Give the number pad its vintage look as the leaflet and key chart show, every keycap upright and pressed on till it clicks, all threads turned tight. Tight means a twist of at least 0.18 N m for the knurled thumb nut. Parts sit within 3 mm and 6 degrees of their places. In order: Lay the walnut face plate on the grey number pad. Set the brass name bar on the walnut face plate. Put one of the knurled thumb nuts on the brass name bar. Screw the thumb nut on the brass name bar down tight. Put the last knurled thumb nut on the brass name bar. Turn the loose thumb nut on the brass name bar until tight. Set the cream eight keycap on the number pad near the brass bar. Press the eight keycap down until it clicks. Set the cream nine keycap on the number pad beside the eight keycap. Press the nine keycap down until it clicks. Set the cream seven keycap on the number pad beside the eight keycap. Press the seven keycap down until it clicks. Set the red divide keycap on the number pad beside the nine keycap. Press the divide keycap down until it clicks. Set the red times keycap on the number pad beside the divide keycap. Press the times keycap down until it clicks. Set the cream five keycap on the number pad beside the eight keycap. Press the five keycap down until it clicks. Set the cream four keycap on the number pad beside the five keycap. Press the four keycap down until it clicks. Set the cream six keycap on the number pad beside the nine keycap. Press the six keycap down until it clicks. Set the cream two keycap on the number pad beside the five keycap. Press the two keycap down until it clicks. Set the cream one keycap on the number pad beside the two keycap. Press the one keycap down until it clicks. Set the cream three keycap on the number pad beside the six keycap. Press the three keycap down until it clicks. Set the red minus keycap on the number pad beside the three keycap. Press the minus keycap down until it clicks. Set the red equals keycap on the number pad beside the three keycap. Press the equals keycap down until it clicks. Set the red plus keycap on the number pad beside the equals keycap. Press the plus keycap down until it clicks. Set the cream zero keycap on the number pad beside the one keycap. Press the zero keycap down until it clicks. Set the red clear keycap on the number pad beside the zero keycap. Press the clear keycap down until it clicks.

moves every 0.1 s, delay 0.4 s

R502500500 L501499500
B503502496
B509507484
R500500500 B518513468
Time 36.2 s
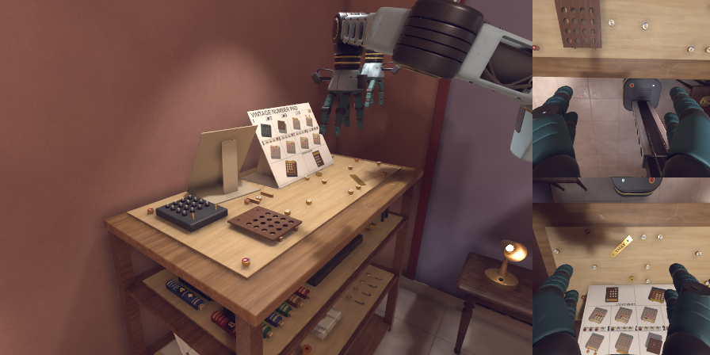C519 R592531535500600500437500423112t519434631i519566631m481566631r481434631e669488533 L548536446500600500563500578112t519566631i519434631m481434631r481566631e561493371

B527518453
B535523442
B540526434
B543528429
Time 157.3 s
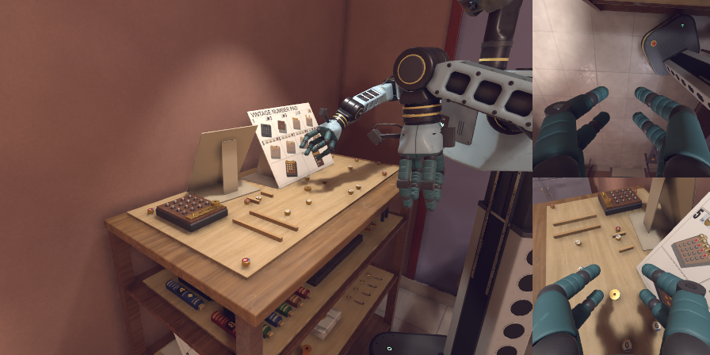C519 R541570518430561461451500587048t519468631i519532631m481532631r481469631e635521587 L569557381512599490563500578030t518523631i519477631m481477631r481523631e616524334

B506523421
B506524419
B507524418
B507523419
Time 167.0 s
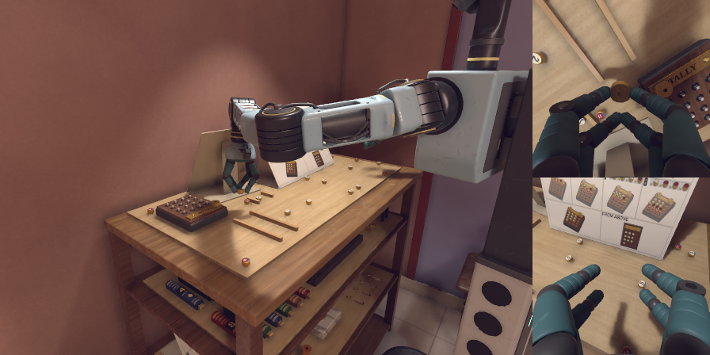C519 R599570556424561525531500595048t519468631i519532631m481532631r481469631e715521532 L479584464494600493407491464019t518517630i519481631m481495630r481506630e508531396

L457500468507439507500
L459502469507441507500
L462504472507446506500
L470507477505457505500
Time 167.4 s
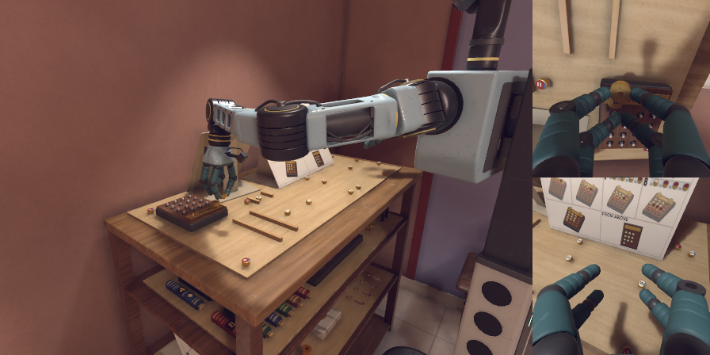C519 R599570556424561525531500595048t519468631i519532631m481532631r481469631e715521532 L465583454491599494454490412019t518517630i519481631m481495630r481506630e509529392

L479509483504469504500
L489507491502482503500
L496504496
Lt500493498i500515494m500512494r500488494
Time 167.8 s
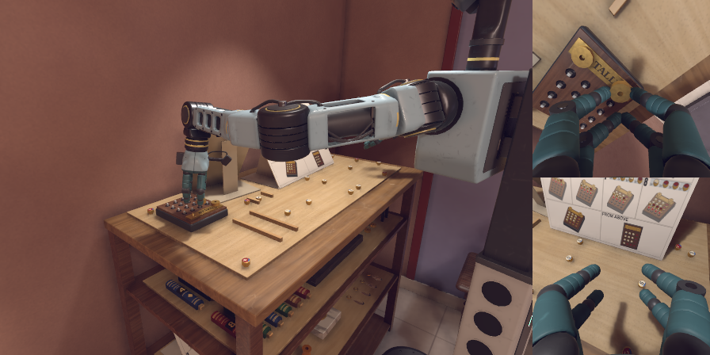C519 R599570556424561525531500595048t519468631i519532631m481532631r481469631e715521532 L451584444489599495518497402019t518517630i519481631m481495630r481506630e509529390

Lt500496499i500510497m500507497r500493497
hold
hold
hold
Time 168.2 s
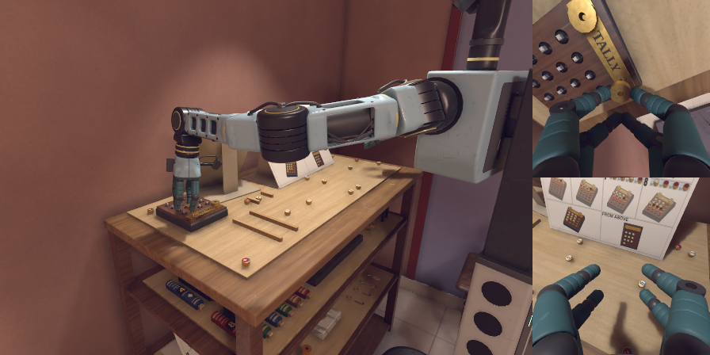C519 R599570556424561525531500595048t519468631i519532631m481532631r481469631e715521532 L446587441487599495538500408019t518517630i519481631m481495630r481506630e509530391

hold
L502498500
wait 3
L502502499
L503504498
L503506497500500499500
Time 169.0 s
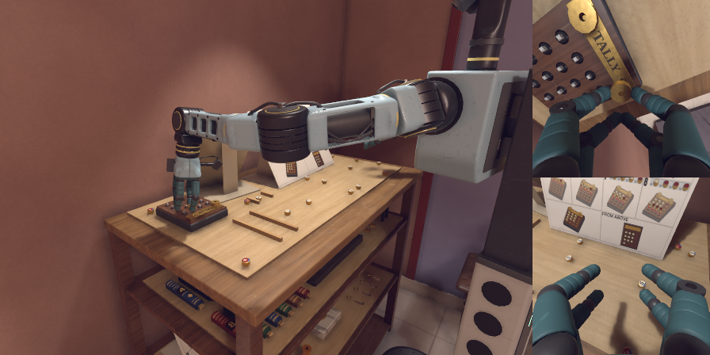C519 R599570556424561525531500595048t519468631i519532631m481532631r481469631e715521532 L447587441487599495538500408021t518518631i519481631m481494631r481506630e509530391

L502507498
L501506499
L501505500
L501503500
hold
